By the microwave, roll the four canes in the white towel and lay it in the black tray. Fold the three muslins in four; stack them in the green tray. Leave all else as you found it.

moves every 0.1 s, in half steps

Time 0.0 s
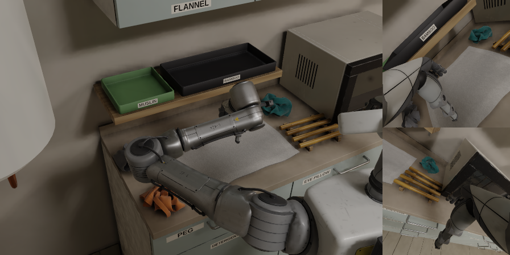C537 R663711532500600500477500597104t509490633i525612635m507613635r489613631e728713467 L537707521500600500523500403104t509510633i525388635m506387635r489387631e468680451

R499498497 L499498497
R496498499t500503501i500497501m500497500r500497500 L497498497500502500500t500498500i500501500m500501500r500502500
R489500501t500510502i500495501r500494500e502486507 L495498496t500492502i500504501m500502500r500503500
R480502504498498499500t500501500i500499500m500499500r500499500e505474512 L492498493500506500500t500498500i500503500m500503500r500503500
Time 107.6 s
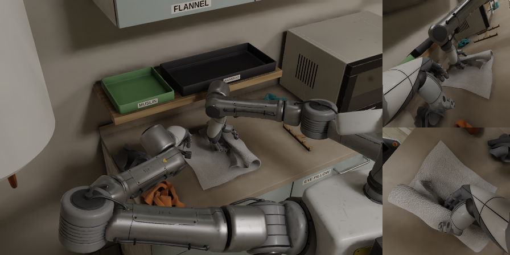C537 R537737539561574528433567469038t514524634i524578635m507578634r489581631e599677494 L492710492508597524470526408059t512487634i525411636m507411635r488411631e449651376

Rt501516497r500498500
Rt501516497i500493499m500496500r500498500
Rt501517497i499493499r500498500
Rt501517496i499492499m500496500r500498500
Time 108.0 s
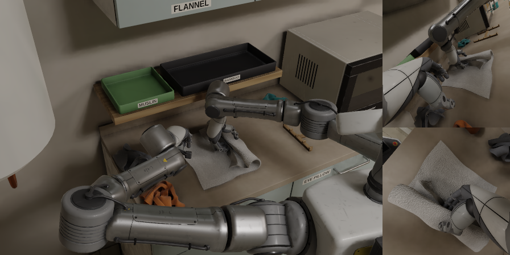C537 R537737539561574528433567469037t514524634i524577635m507577634r489579631e598677494 L492710492508597524470526408059t512487634i525411636m507411635r488411631e449651376

Rt501517496r500498500
R505504497t501517496m500495500e489492494
Rt501517496r500498500
R503504497499500502500t501518496i500492498
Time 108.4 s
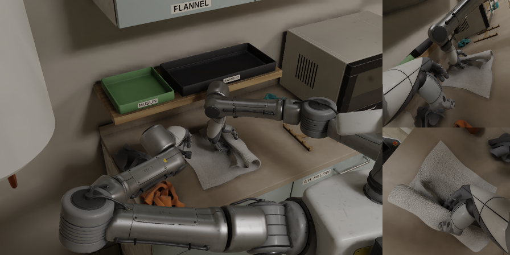C537 R537737539561574529433567469036t514525634i524576635m507576635r489577631e598675494 L492710492508597524470526408059t512487634i525411636m507411635r488411631e449651376

R500504494t501517496r500498500e494496494
R498506493499500504500t501516497i500493499e491494495
R495506490t501515497i499494499e492494491
R493506489496500505500t501514498i499496500r499498500e492498491
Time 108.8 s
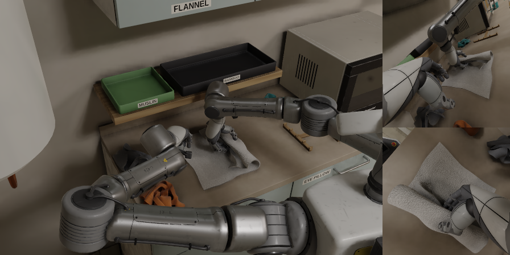C537 R535737538560575529432566469034t514524634i524573635m507574635r489575631e598674494 L492710492508597524470526408059t512487634i525411636m507411635r488411631e449651376

R493506489496500505500t501512498i500498500e494498492
R493506489496502507500t501511498i500499500m500499500r500499500e491498495
R491506489496500507500t501510498e496496494
R491502489497500510500t501508499i500499500m500501500 Le499502504
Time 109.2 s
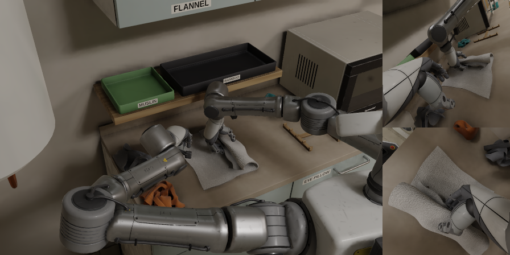C537 R533738536557578527430563467036t514521634i524573635m507573635r489574631e597672493 L492710493508597524470526408059t512487634i525411636m507411635r488411631e449651376

R491502489496500511500t501505499i500502500m500502500r500502500
R490500491494500513500t501504500i500503501m500503501r500503500
R489504488494500513500m500503501
R489502488494500511500i500502501
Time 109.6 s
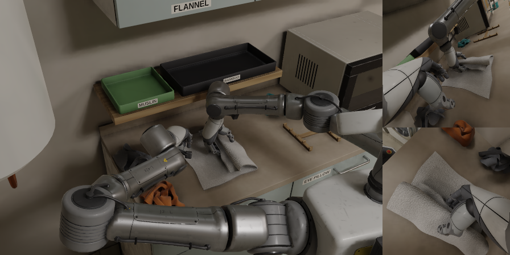C537 R531738535551582524425557466044t513517635i524577636m507577635r489577631e599671495 L492710492508597524470526408059t512487634i525411636m507411635r488411631e449651376

R488502490494500511500t502509499i500501500r500501500
R488502490494500511500t502511499
R489502488494500513500t502514499
R487504487494500513500t501510498i500496499m500498499r500498500
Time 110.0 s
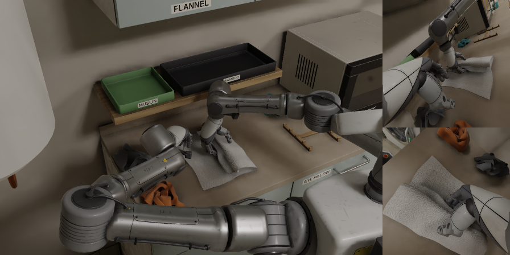C537 R528738533546586521422550464046t513515635i524578636m507577636r489578631e601671496 L492710492508597524470526408059t512487634i525411636m507411635r488411631e449651376

R487506487494500513500t502515498i500493499m500497499r500494500
R487506487494500513500t502522497i500490498m500495499r500493500
R488508490494500513500t503526496i499491498
R490510491494500511500t503526496
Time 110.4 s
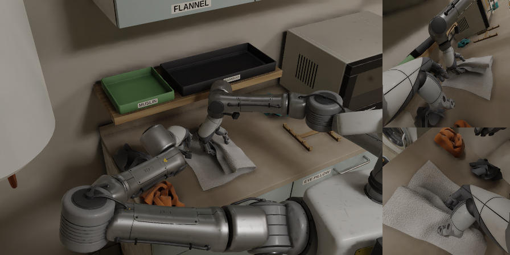C537 R525737532540590519418544463038t513516634i524569634m507572634r489572631e602671497 L492710492508597525470526408059t512487634i525411636m507411635r488411631e449651376

R494514492t502524496
R500516494494500504500t502519498i500498500r500499500
R504506499496500505500t500509499m500499500r500496500
Rt500506500i500496500
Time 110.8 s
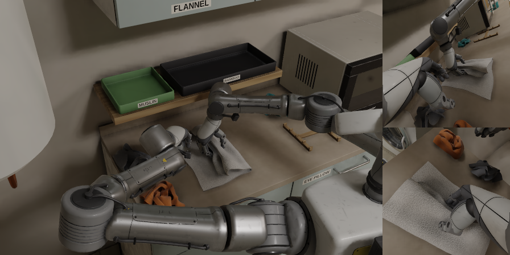C537 R524739531538591517417541462031t515526633i524572635m507573635r489572632e603673497 L492710493508597524470526408059t512487634i525411636m507411635r488411631e449651376

Rt500505500i500496500r500494499
Rt500504500i500497500
Rr500494499
Rm500498500
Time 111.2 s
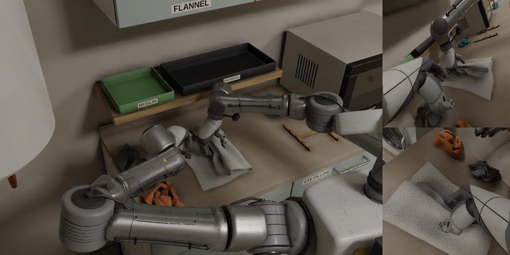C537 R524739531537591517417541462032t514524634i524571636m507572635r489570632e603673497 L492710493508597524470526408059t512487634i525411636m507411635r488411631e449651376

Rt500505499
Rt500504499m500499500r500498499
hold
Rr500498499
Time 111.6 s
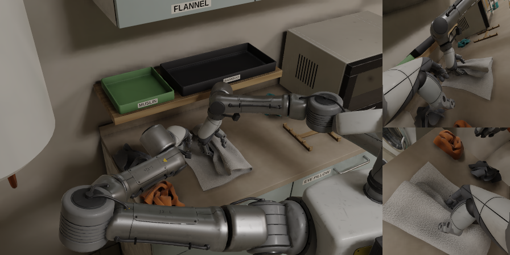C537 R524739531537591517417541462032t514523634i524571636m507571635r489570632e603673497 L492710493508597524470526408059t512487634i525411636m507411635r488411631e449651376

Ri500499500r500498499
Rt500503500i500501500m500501500r500500499
R504498499501500498500t501504500i500502500m500502500r500502500
R506496500t500501500i500506500m500506500r500508500
R508494501503500497500t501503500i500503500m500503500r500504500
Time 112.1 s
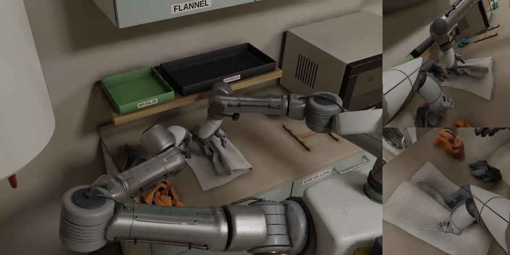C537 R524739531538591517418542462034t514524634i524573636m507573635r489572632e603673497 L492710493508597524470526408059t512487634i525411636m507411635r488411631e449651376

R510492501503500497500t500499499i500505499m500505500r500507499
R510492501503500497500t500501500i501502499m500501500r500501500
R512492502501500496500t499497500i501505499m500504500r500505500
R512492502502500494500t500498500i500502500m499502500r500501500
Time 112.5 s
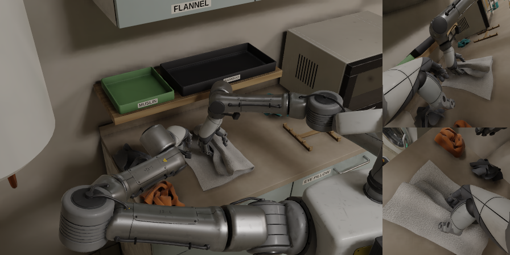C537 R525738532540590519419544462038t514524634i525578635m507578635r489579631e603672497 L492710493508597524470526408059t512487634i525411636m507411635r488411631e449651376

R512492502502500494500t499495500i500504500m499505500r500504500
R514492502504500495500t500499500i500500501m500501500r500501500
R516492503t499496500i500503500m500503500r500504500
R516492503501500496500t500499500i500501500m500501500r500501500
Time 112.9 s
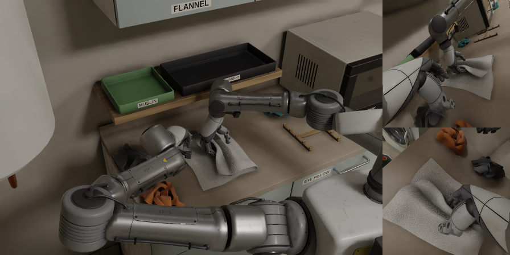C537 R527737533543588520420548463045t514520634i525582635m506582635r489582631e603671497 L492710493508597524470526408059t512487634i525411636m507411635r488411631e449651376

R516494503501500496500t499495500i500504500m500504500r500504500
R514496502t499493500i500506500m500506500r500506500
R514498502t498490500i500509500m500509500r500509500
R516498503t500500499i500501500m500499500r500500499
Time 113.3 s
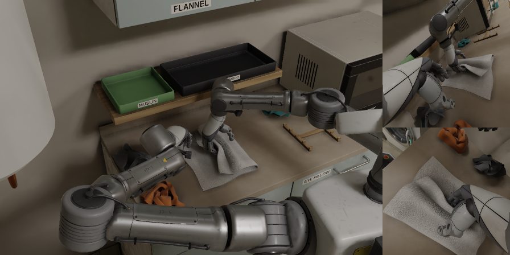C537 R530736534545587521421550463060t512513634i525589635m506589635r489589631e605670498 L492710493508597524470526408059t512487634i525411636m507411635r488411631e449651376

R517500505t500499500i500501500m500501500r500501500
R521500507499500502500t500498500i500502500m500503500r500503500
R521500507t499492500i499508500m500509500r500508500
R523498507499500502500t500499500i499502500m500503500r500501500
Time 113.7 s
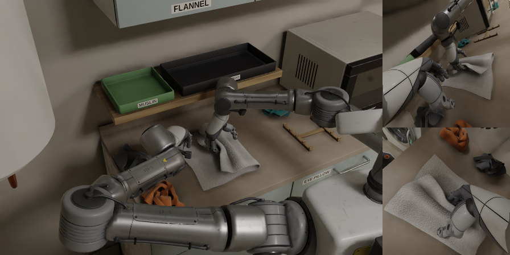C537 R533736536544587521421549463067t512510634i525593635m506593635r489593631e609670501 L492710492508597524470526408059t512487634i525411636m507411635r488411631e449651376

R523498507499500504500t500498500i499503500m500503500r500501500
R525500508t499497500i500504500m500505500r500503500
R525500508499500504500t499494500i500508500m500508500r500506500
R523500507t500498500i500503500m500503500r500502500
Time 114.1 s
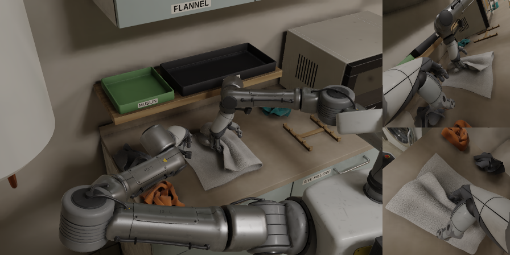C537 R537736538542588520420547463075t511507634i524598635m506598635r489596631e614671504 L492710493508597524470526408059t512487634i525411636m507411635r488411631e449651376

R523500507497500503500t500497500i500503500m500503500r500503500
R521502507t500498500i500502500r500503500
R520500509499502502500
R518500508499502502500t500498500r500502500
